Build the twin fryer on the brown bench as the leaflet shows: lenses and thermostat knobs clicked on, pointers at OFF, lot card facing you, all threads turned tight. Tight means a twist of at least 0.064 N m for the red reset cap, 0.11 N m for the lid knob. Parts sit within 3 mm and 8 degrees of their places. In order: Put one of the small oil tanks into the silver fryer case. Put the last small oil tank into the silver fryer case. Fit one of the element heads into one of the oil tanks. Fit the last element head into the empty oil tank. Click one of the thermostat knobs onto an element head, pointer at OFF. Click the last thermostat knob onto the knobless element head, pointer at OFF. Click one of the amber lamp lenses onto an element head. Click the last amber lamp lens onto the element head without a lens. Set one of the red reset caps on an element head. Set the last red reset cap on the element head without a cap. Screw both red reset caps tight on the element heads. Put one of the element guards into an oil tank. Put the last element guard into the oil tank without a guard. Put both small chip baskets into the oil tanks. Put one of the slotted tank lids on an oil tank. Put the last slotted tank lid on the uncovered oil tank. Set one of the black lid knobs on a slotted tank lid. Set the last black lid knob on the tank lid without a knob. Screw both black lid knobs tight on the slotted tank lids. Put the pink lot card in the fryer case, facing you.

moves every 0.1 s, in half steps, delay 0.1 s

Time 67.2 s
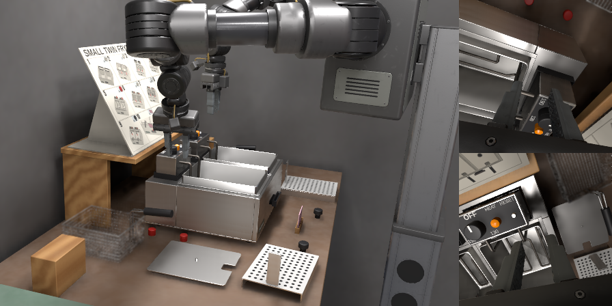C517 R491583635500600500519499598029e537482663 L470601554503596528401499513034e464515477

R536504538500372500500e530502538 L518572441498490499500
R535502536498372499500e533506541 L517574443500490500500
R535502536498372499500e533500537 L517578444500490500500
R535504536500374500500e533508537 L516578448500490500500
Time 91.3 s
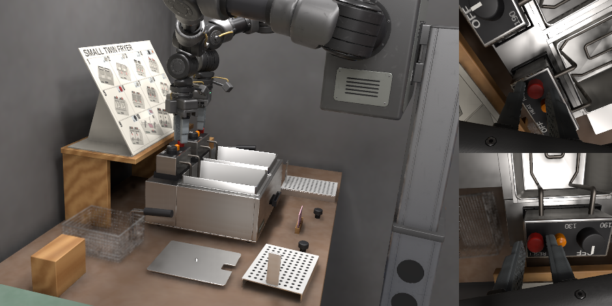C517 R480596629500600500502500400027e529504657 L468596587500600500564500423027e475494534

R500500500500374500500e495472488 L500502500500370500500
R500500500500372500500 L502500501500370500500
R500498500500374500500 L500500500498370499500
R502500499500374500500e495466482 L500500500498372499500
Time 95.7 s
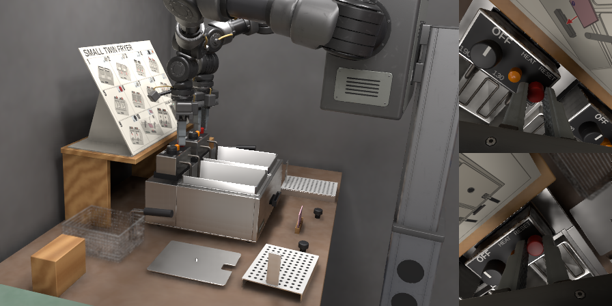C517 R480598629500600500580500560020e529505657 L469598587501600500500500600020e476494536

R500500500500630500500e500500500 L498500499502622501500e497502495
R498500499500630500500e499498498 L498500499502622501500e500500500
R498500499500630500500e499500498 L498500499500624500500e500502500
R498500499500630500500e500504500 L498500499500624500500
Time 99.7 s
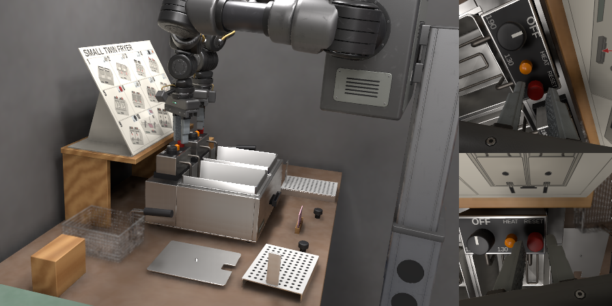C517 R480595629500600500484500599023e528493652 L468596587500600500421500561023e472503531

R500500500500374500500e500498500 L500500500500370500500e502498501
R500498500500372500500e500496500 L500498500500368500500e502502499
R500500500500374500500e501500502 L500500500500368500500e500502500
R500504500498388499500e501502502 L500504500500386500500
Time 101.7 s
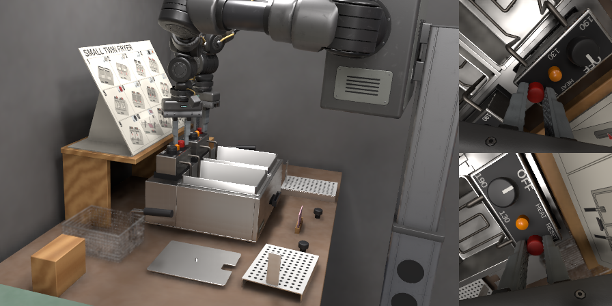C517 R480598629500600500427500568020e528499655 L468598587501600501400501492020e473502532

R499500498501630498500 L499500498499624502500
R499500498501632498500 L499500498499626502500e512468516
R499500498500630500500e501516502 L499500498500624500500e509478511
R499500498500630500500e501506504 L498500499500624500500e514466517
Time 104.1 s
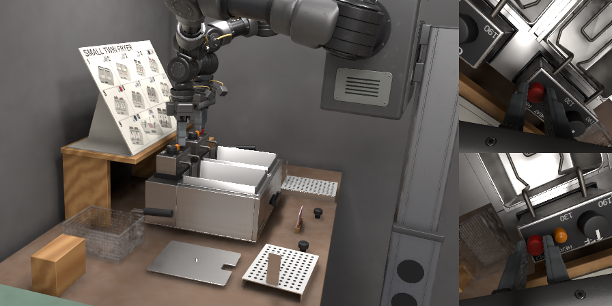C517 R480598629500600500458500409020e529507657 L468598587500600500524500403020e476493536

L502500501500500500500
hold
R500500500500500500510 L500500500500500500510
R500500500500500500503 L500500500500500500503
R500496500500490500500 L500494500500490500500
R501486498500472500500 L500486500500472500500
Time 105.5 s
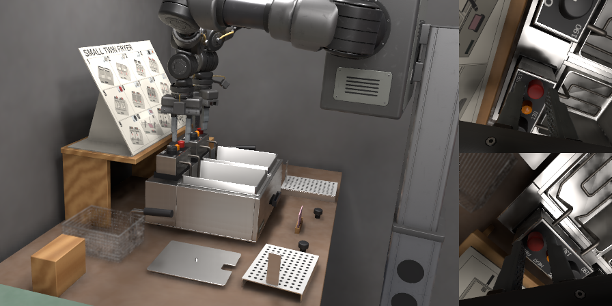C517 R480596629500600500583500444027e528496654 L468596587500600500599500510027e473502531

R501498498500374500500e498484491 L500498500500370500500e496508499
R500498500500374500500 L502500501498372499500e499498502
R500500500500374500500e499496498 L501500502498372499500e501502504
R500502500500376500500e501504502 L502502501500372500500e501502502
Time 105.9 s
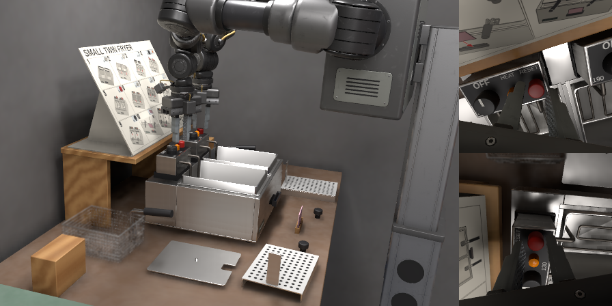C517 R480596629500600500597500525027e527493652 L469596587501600500557500582027e472503531

R500500500500374500500e501506504 L500500500500370500500e502500499
R499498502500374500500e501500502 L500500500500370500500e500500500
R500500500500374500500e500498500 L500500500498372499500e501498502
R500500500500374500500e501498498 L502500499498370499500e499500504
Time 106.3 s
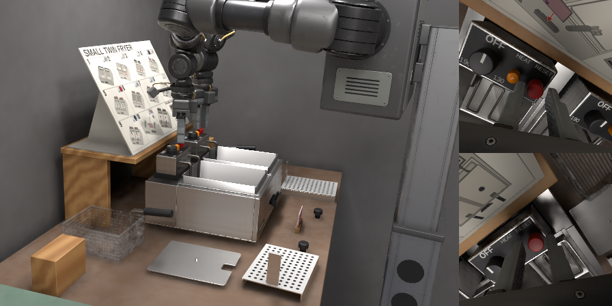C517 R480596629500600500546500589027e528494653 L469596587501600500474500597027e472503531

R502500501500372500496e501496498 L500498500500370500496e499500502
R502498501500374500500e500498500 L500500500500370500500e502498501
R501500498500372500500e501504502 L500500500500370500500e499500502
R501500498500374500500e501504502 L501500498498370499500e499500502
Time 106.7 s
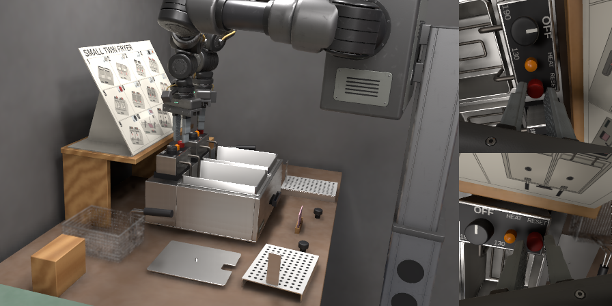C517 R480596629500600500464500593023e528493652 L469596587500600500410500543023e472503531

R500500500500374500500e500502500 L501498498498370499500e498500499
R500500500500374500500e500500500 L500500500500370500500e500502500
R500504500500388500500 L500504500500386500500e499506498
R500514500500416500500e497508497 L500514500500414500500e501506502
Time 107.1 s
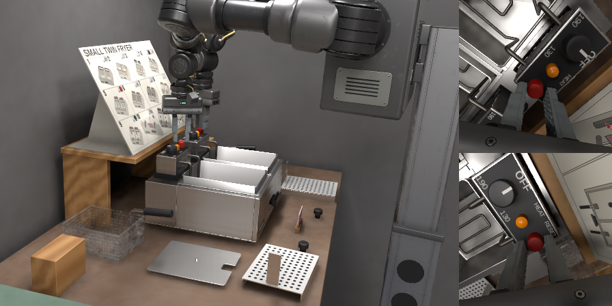C517 R480596629500600500407500537023e528493652 L469596587500600500408500461023e472503531

R500516500500448500500e498514499 L501518498500446500500e503508505
R500510500500476500500 L500510500500476500500
hold
R500498500
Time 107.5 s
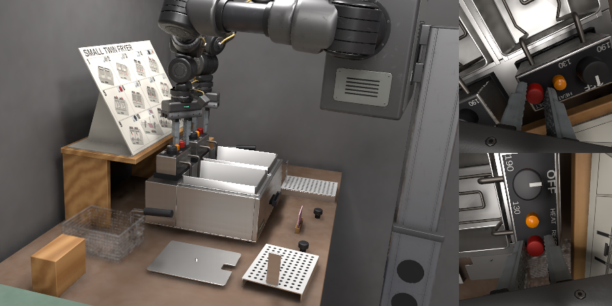C517 R480598629500600500401500514023e527495652 L468598587501600500420500440023e473504531

hold
hold
hold
R500500500500500500494 L502500501500500500494
hold
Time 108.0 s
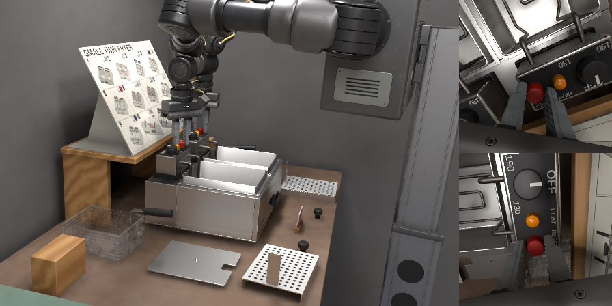C517 R480598629500600500401500514023e527495652 L468598587500600500420500441023e473504531

hold
R500500500500500500495 L500500500
R500500500500518500500 L500500500500518500494
R500500500500552500500 L500500500500548500500
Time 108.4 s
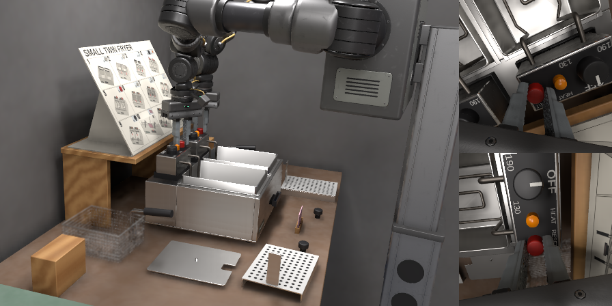C517 R480598629500600500401500514020e527495652 L469598587500600500420500440020e473504531

R500500500500588500500 L500500500500582500500
R500500500500612500500 L500500500500604500500
R500500500500624500500 L500500500500618500500e507468511
R500500500500630500500 L500500500500622500500
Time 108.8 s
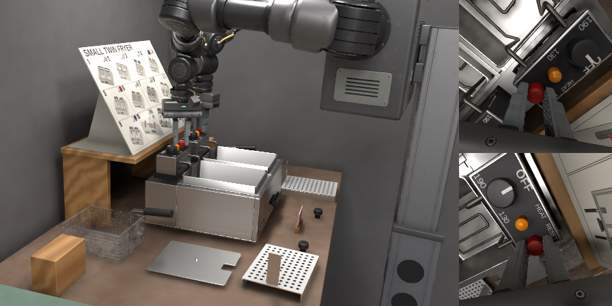C517 R480598629500600500426500568020e528500655 L469598587501600500400501492020e474500533

R500500500499632502500 L500500500502624501500
R500500500499632502500 L500500500502624501500
R500500500500630500500e503512505 L502500501500622500500e505486506
R500500500500630500500e500504500 L502500501500622500500
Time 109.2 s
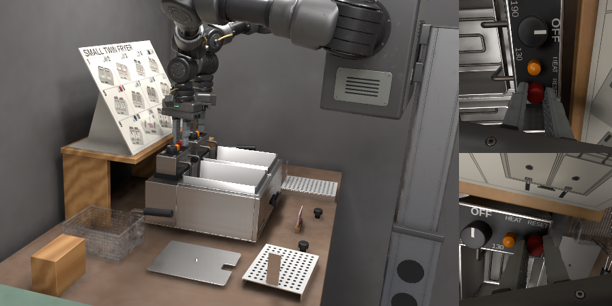C517 R480598629500600500505500600020e529505657 L468598587501600500427500568020e475495535

R500500500500630500500e502500501 L502500501500622500500e501498502
R500500500500632500500e500500500 L500500500500626500500
R500500500500632500500e500500500 L500500500502624501500e499500498
R500500500500632500500e499496498 L500500500502624501500e499502498
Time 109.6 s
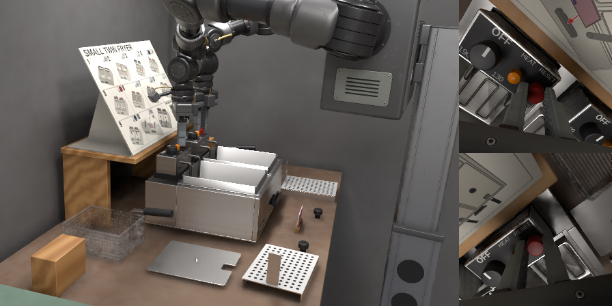C517 R480598629500600500580500560020e529505657 L469598587501600499500501600020e476494536

R500500500500632500500e500500500 L500500500502624501500e497506497
R500500500500630500500e500500500 L500500500500624500500e500500500
R500500500500630500500e500500500 L498500499500622500500e500500500
R500500500500632500500e500502500 L498500499500624500500e499500498
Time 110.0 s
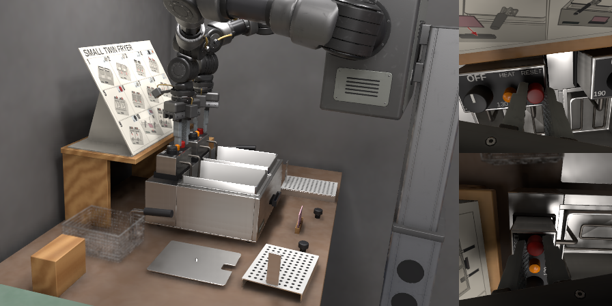C517 R480598629500600500597500478020e529505657 L469598587500600500574500567020e476494536

R500500500500632500500e500500500 L498500499501622498500e499500498
R498500499500632500500e500498500 L498500499501624498500e499500498
R498500499500632500500e500498500 L498500499500624500500e500498500
R498500499500632500500e499498498 L498500499502624501500e499500498
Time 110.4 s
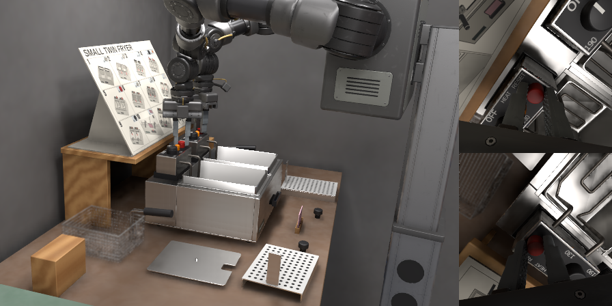C517 R480598629500600500546500411021e529505657 L469599587501600500600499492021e476495536

R500500500500626500500e502504501 L498500499502624501500e500500500
R500500500500610500500 L498500499500624500500e500500500
R500500500500582500500 L498500501500618500500e500500500
R500500500500542500500 L499500502500604500500
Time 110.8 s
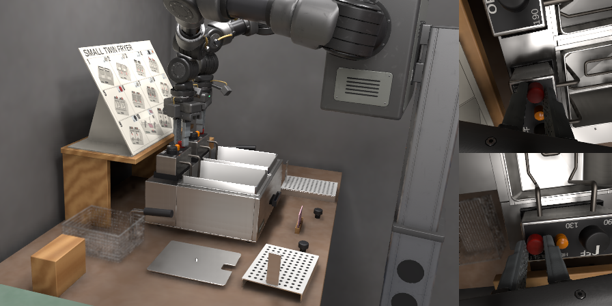C517 R480598629500600500469500405020e529507657 L469599587500600500562500422021e476495536

L499500502500576500500
R501500498500502500500 L500500500500540500500
hold
hold
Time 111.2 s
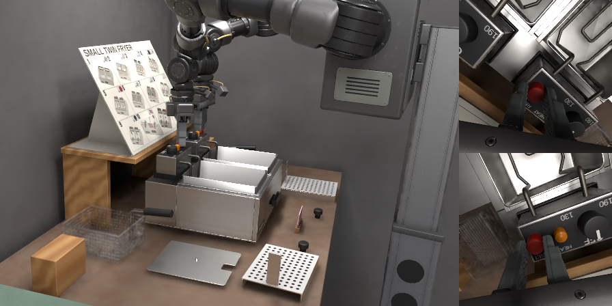C517 R480598629500600500459500409020e529507657 L469599587500600500524500403020e476493536

hold
R501500498500500500510 L500500500500500500510
R501502498500500500503 L500500500500502500503
R500494500 L500490500
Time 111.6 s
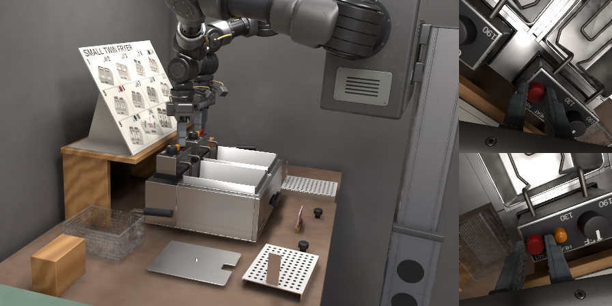C517 R480598629500600501459501409029e529507657 L469599587500600499524499403021e476493537

R498482499 L500470500
R500464500e503472505 L502450494500494500500
R502452499e505452506 L505438485502488501500
R510448503499492502500e508442507 L514450460499472502500
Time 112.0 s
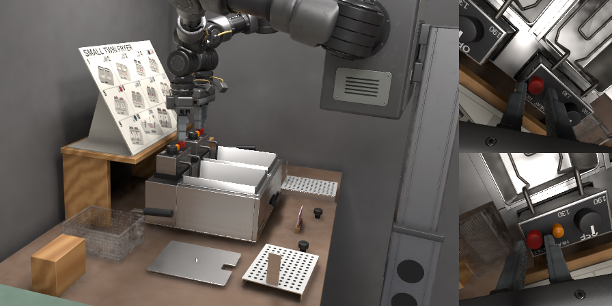C517 R480593629500600500459500409023e529502657 L469591586500600500527500404023e476487534

R515454507501480502500e516452517 L525476432499450504500
R527476514501466504500e526470533 L534506410497432503500
R537498522502452507500e531488543 L537524398496422505500
R546518528502440507500e541498556 L538534396494420505500
